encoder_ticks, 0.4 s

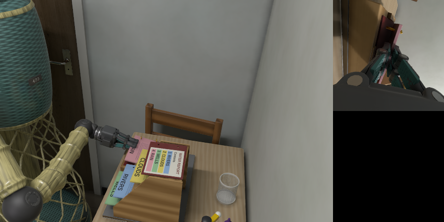R joints 50 16 72 120 -36 94 3, 518 190 85, 94 29 -20, 18 7 98, 5. Torso joints 728. Camera 1123 -711 974, -37 75 -55, 88 47 5
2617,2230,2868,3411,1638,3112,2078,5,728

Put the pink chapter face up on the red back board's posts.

2618,2230,2867,3410,1638,3112,2079,20,728
